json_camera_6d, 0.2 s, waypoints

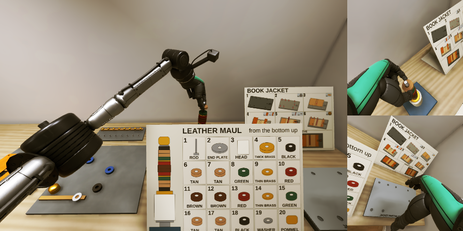R 448 88 268, 1 87 49, 33 -46 82, 96, tips 15 -12 123, 21 106 124, 4 106 125, -13 107 122, -28 104 102. L 119 -42 532, 33 88 35, -35 46 -82, 16, tips 15 -25 124, 15 -68 125, 6 -43 67, -10 -42 61, -21 -40 55. Base. Camera 464, -1 -87 -49
{"right": {"position": [0.448, 0.088, 0.268], "rotation": [-0.945, -0.153, 0.288, 0.326, -0.464, 0.824], "gripper": 0.096, "thumb": [0.015, -0.012, 0.123], "index": [0.021, 0.106, 0.124], "middle": [0.004, 0.106, 0.125], "ring": [-0.013, 0.107, 0.122], "little": [-0.028, 0.104, 0.102]}, "left": {"position": [0.119, -0.042, 0.532], "rotation": [0.877, -0.149, -0.458, -0.350, 0.456, -0.818], "gripper": 0.016, "thumb": [0.015, -0.025, 0.124], "index": [0.015, -0.068, 0.125], "middle": [0.006, -0.043, 0.067], "ring": [-0.010, -0.042, 0.061], "little": [-0.021, -0.040, 0.055]}, "base": [0.000, 0.000, 0.000]}

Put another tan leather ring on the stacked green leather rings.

{"right": {"position": [0.448, 0.088, 0.268], "rotation": [-0.948, -0.146, 0.282, 0.317, -0.462, 0.828], "gripper": 0.096, "thumb": [0.015, -0.012, 0.123], "index": [0.021, 0.106, 0.124], "middle": [0.004, 0.106, 0.125], "ring": [-0.013, 0.107, 0.122], "little": [-0.028, 0.104, 0.102]}, "left": {"position": [0.118, -0.029, 0.539], "rotation": [0.828, -0.255, -0.499, -0.350, 0.459, -0.817], "gripper": 0.001, "thumb": [0.015, -0.029, 0.123], "index": [0.015, -0.064, 0.125], "middle": [0.006, -0.043, 0.068], "ring": [-0.010, -0.042, 0.060], "little": [-0.021, -0.040, 0.054]}, "base": [0.000, 0.000, -0.001]}
